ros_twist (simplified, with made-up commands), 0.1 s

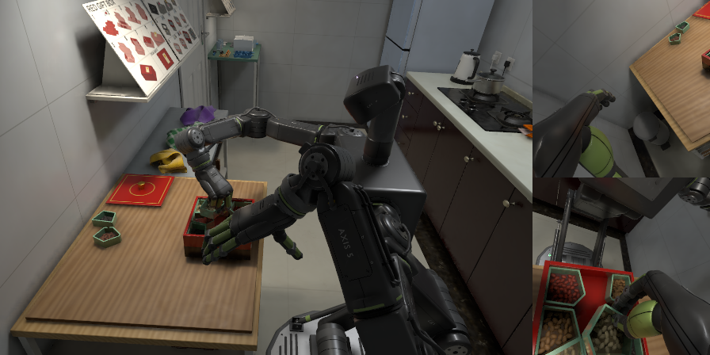R 426 -62 140, 6 -4 -100, -84 53 -7, 0, tips 15 40 124, 23 53 125, 6 53 125, -10 43 56, -22 42 50. L 302 330 342, -1 1 -100, -100 0 1, 96, tips 15 30 113, 21 -123 113, 4 -124 114, -12 -124 110, -29 -119 91. Base. Camera 282 786 798, 1 -84 -54, -100 -4 4

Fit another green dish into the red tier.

right_twist: {linear: {x: -0.055, y: 0.119, z: -0.015}, angular: {x: 0.00, y: 0.01, z: 1.10}}
right_gripper: {position: 0.000}
right_thumb: {thumb_x: 0.000, thumb_y: 0.000, thumb_z: 0.000}
right_index: {index_x: 0.000, index_y: 0.000, index_z: 0.000}
right_middle: {middle_x: 0.000, middle_y: 0.000, middle_z: 0.000}
right_ring: {ring_x: 0.000, ring_y: 0.000, ring_z: 0.000}
right_little: {little_x: 0.000, little_y: 0.000, little_z: 0.000}
left_twist: {linear: {x: 0.000, y: 0.000, z: 0.000}, angular: {x: 0.00, y: 0.00, z: 0.00}}
left_gripper: {position: 0.096}
left_thumb: {thumb_x: 0.000, thumb_y: 0.000, thumb_z: 0.000}
left_index: {index_x: 0.000, index_y: 0.000, index_z: 0.000}
left_middle: {middle_x: 0.000, middle_y: 0.000, middle_z: 0.000}
left_ring: {ring_x: 0.000, ring_y: 0.000, ring_z: 0.000}
left_little: {little_x: 0.000, little_y: 0.000, little_z: 0.000}
cmd_vel: {linear: {x: 0.000, y: 0.000}, angular: {z: 0.00}}
